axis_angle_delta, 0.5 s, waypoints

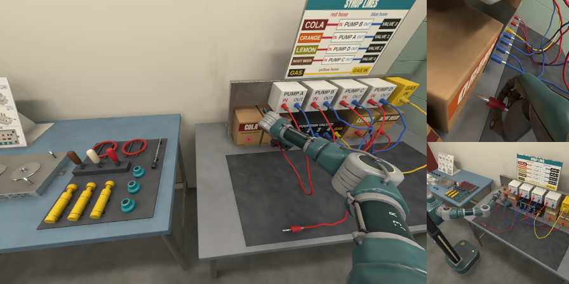R 671 -393 34, 21 -1 -98, -3 -100 0, 3, tips 17 34 105, 18 59 108, 6 46 63, -10 43 56, -22 41 51. Base. Head -6 41. Camera 137 -12 566, 75 -8 -66, -10 -99 0

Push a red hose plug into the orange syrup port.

position: 0.6 -0.1 0.0; rotation: 0.65 -0.74 -0.16 0.4; gripper: 0.0; thumb: 0.4 2.3 -1.4; index: 0.5 -2.3 -1.7; middle: 0.0 0.0 0.0; ring: 0.0 -0.1 0.0; little: 0.0 0.0 0.0
base: 0.0 -0.1 0.0
head: 0.0 0.1
